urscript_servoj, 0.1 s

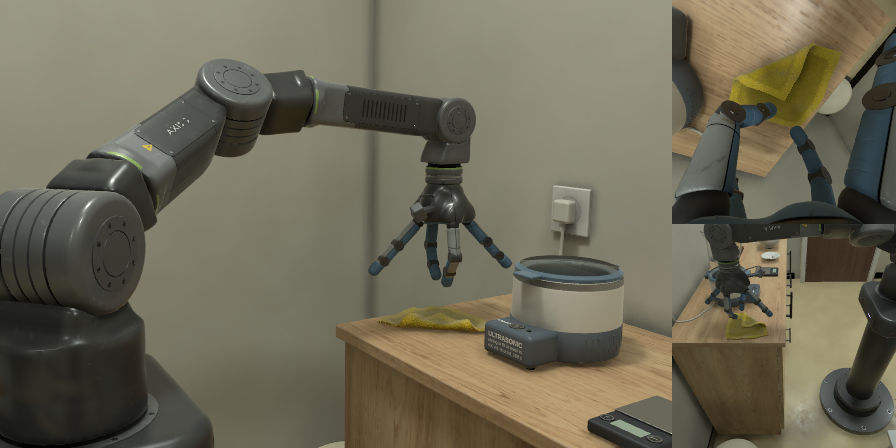R joints -43 62 -60 57 -129 -83 103, 628 178 880, 1 0 -100, 30 95 0, 29, tips 0 -23 147, 115 0 129, 0 22 147, -115 0 129. Camera -87 -696 1148, 50 85 -16, 86 -51 0
servoj([-0.7430, 1.0890, -1.0552, 0.9912, -2.2501, -1.4524, 1.7953])
rq_move(205)
set_thumb([0.000, -0.023, 0.147])
set_index([0.115, 0.000, 0.129])
set_middle([0.000, 0.022, 0.147])
set_ring([-0.115, 0.000, 0.129])

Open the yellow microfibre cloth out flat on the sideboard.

servoj([-0.7633, 1.1007, -1.0473, 1.0533, -2.2395, -1.4006, 1.7692])
rq_move(204)
set_index([0.114, 0.000, 0.130])
set_middle([0.000, 0.023, 0.147])
set_ring([-0.114, 0.000, 0.130])
